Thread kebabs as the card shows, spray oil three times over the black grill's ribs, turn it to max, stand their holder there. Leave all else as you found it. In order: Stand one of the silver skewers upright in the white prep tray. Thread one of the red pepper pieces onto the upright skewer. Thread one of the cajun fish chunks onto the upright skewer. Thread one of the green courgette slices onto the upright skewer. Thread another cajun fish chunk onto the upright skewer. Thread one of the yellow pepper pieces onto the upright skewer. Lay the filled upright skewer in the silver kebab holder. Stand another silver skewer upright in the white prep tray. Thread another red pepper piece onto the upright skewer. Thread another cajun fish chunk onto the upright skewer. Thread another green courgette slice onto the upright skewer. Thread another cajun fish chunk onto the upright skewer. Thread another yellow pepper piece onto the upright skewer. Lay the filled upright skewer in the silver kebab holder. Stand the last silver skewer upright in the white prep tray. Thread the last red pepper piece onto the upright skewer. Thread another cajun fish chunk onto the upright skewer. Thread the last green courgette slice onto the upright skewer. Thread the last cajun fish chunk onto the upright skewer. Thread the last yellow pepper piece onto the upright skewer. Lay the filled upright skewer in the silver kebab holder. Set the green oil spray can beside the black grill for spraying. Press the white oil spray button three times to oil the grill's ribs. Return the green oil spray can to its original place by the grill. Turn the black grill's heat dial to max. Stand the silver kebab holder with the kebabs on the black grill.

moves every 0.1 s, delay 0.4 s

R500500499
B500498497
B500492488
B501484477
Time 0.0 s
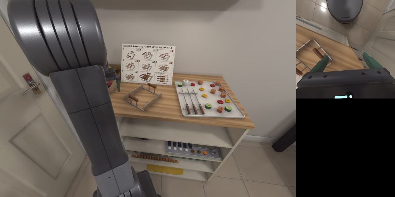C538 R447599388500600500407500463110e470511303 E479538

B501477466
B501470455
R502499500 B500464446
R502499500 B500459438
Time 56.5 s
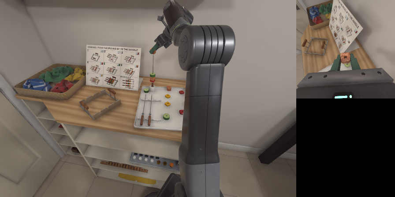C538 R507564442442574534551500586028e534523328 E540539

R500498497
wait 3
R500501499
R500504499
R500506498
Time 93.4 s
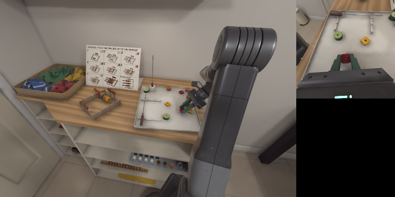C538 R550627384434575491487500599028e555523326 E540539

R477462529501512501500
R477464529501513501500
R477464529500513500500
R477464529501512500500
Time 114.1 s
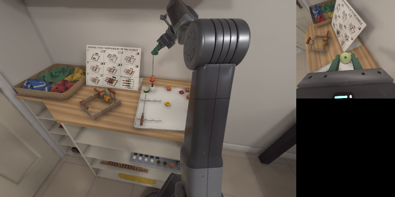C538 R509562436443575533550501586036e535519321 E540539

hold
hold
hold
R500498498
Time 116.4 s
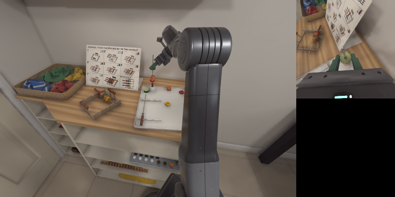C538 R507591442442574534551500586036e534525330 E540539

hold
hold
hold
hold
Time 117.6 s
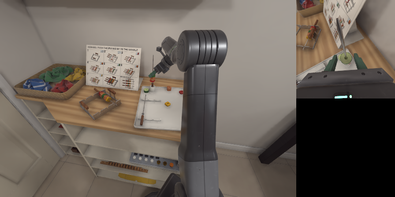C538 R508602441442575533551500586053e534526333 E540539

R548513498500500500500
R548516500
R548515500
R548514499
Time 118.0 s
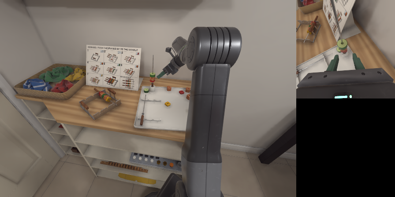C538 R522602437442574534551500586044e539524330 E540539

R548514499
R547514499
R545513500
R538511500
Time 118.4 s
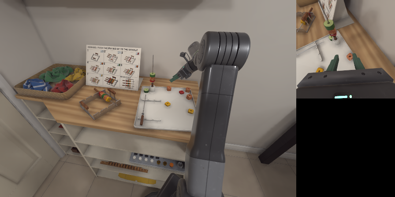C538 R544609437442574534551500586044e549528334 E540539

R530509499
R521506499
R514504499
R506501499
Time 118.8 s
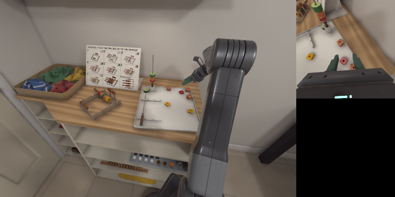C538 R564615437442574534551500586044e559533339 E540539

hold
R500499499
hold
hold
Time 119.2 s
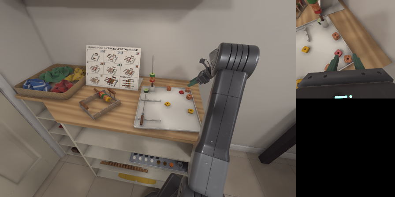C538 R572618437442574534551500586044e564537341 E540539

hold
R498507502501498500500
R497514504501496500500
R497520504500496500500
R498521502
R499517501
R499510499
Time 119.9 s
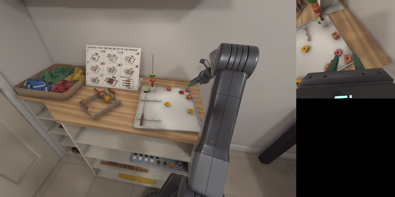C538 R572619438442574533550500587044e565538343 E540539

R500504499
hold
hold
R500499498500500500477
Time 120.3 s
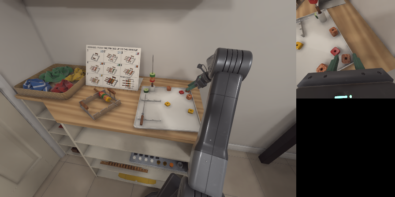C538 R571628439441574531547500589044e566542347 E540539

hold
R500499499
hold
hold
hold
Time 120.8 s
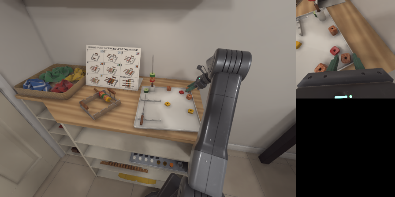C538 R571630439441574531547500588044e566543347 E540539

hold
R500499499500500500490
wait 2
R500488499
R500475499
R498463499
R494456499
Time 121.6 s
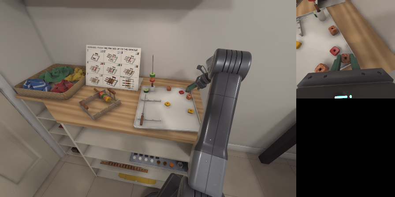C538 R571629439441574531547500588028e566543347 E540539

R485454499
R476457499
R469461500500501501500
R467462500
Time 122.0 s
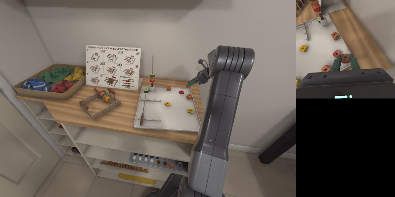C538 R571618440441574531547500588028e564540344 E540539

R467463500501501500500
R467463500
R466463499500501500500
R467463499
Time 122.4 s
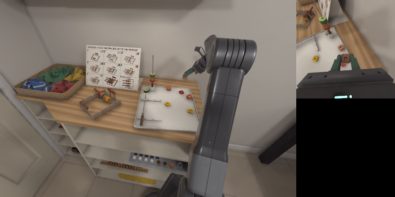C538 R560599440441574532548500588027e558533339 E540539

R467462500500501501500
R467462500
R467463500501501500500
R466464499
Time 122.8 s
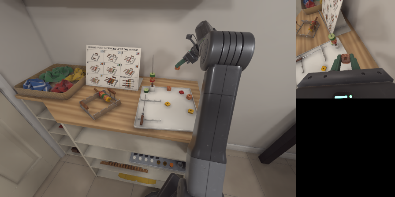C538 R545583440442575533549500587027e550527333 E540539

R463468499500501500500
R462474500
R463487500
R466499499
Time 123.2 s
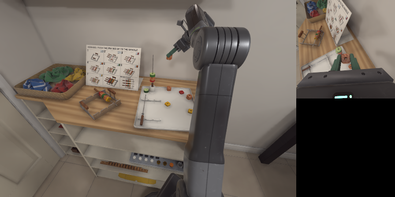C538 R530567441442574534550500587027e544524330 E540539

R474504499
R483503499
R493501499
hold
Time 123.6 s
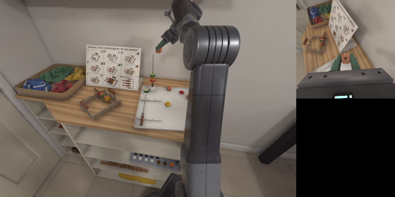C538 R513559441443575534551500586027e537523329 E540539

hold
R500502498
R500504498
R500505499
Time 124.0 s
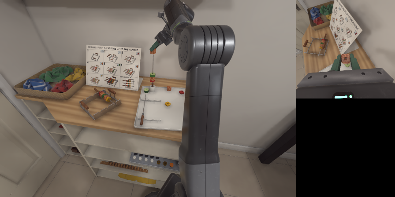C538 R507560442442574534551500586027e534523328 E540539

R500507499
R500512498
R500516498
R500524499
R500532499
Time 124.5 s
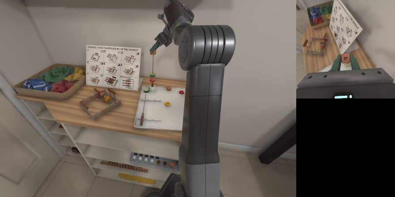C538 R507562442442574534551500586027e534523328 E540539

R500537498
R501539498
R501535498
R500529499
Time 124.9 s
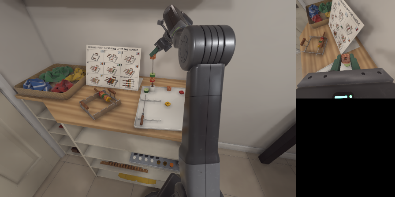C538 R507570442442574534551500586027e534523328 E540539

R500521498
R500514498500500500516
R501506498
hold
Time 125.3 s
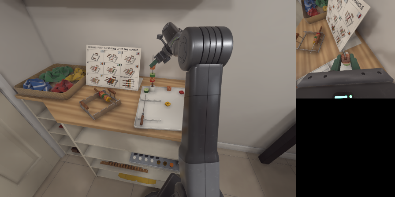C538 R507587442442574534551500586027e534524330 E540539

hold
hold
hold
hold
